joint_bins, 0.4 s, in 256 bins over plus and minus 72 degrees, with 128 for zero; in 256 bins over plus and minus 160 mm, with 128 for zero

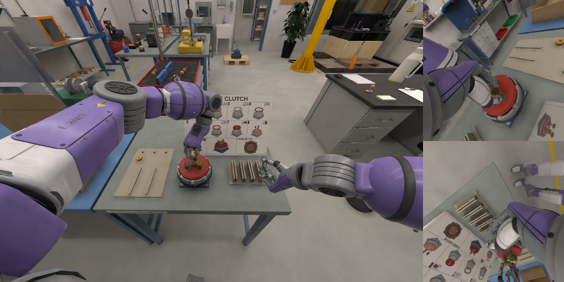R joints 89 57 -108 128 49 -43 -125, 410 -91 1021, 75 57 -33, -36 -6 -93, 14, tips 14 23 124, 24 50 125, 7 52 125, -10 43 56. L joints 91 21 -107 58 108 -106 -161, 443 183 982, 0 0 -100, 95 -30 0, 17, tips 19 -30 124, 24 -63 125, 6 -61 124, -10 -43 55. Torso joints 540. Base. Head 14 45. Camera 83 19 1437, 69 17 -70, 24 -97 0

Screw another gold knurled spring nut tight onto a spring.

128 128 128 128 128 128 128 36 128 128 128 128 128 128 128 128 128 128 128 128 128 128 128 128 128 128 128 56 131 152 137 131 113 133 128 119 132 128 128 128 128 128 128 128 128 128
